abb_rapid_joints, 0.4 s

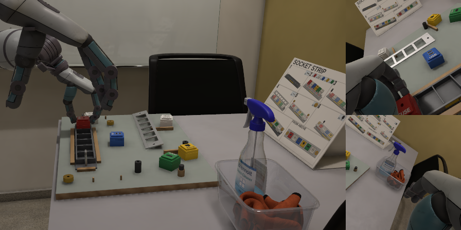R joints 109 71 -40 128 -104 98 -131, 613 -323 315, 0 0 -100, 100 0 0, 119, tips 21 -14 152, 30 130 154, 6 130 155. L joints 85 72 -50 129 53 -73 54, 658 306 69, 0 -2 -100, -100 2 0, 39, tips 22 -27 153, 33 -86 154, 9 -86 154. Torso joints 279. Base. Camera 638 -946 487, 24 92 -31, 97 -24 5
T_ROB_R: MoveAbsJ [108.8,70.5,-39.6,128.4,-103.8,97.9,-130.5], vmax, fine, tool0;
T_ROB_R: g_MoveTo 119.0;
T_ROB_R: Set_thumb [21.3,-13.6,151.9];
T_ROB_R: Set_index [29.9,129.6,153.6];
T_ROB_R: Set_middle [5.7,130.3,154.5];
T_ROB_L: MoveAbsJ [85.2,72.2,-50.3,129.0,52.5,-73.2,53.7], vmax, fine, tool0;
T_ROB_L: g_MoveTo 38.8;
T_ROB_L: Set_thumb [21.8,-27.1,153.1];
T_ROB_L: Set_index [33.4,-86.4,154.3];
T_ROB_L: Set_middle [9.2,-86.0,154.2];
Set_torso [278.6];
Set_base [0.0,0.0,0.0];

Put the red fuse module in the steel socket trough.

T_ROB_R: Set_thumb [21.2,-13.5,151.9];
T_ROB_R: Set_index [30.0,129.5,153.6];
T_ROB_L: MoveAbsJ [84.0,72.2,-50.6,128.8,51.3,-72.1,54.0], vmax, fine, tool0;
T_ROB_L: g_MoveTo 24.0;
T_ROB_L: Set_thumb [22.6,-43.7,149.5];
T_ROB_L: Set_index [32.4,-77.9,152.6];
T_ROB_L: Set_middle [8.8,-77.6,151.6];
Set_base [0.1,0.0,0.0];
